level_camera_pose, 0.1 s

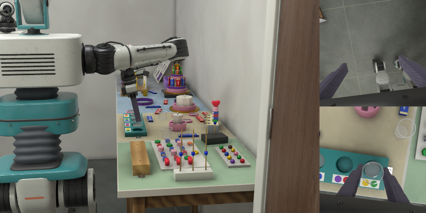R -102 477 1689, 20 98 3, 12 0 -99, 49. L -655 244 1643, 0 100 0, 99 0 13, 128. Base. Camera 556, 0 24 97, 100 0 0
R474619672520598503512500401049 L336561661500600500599500513128 B500500500

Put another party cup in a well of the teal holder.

R474620672520598503512500401046
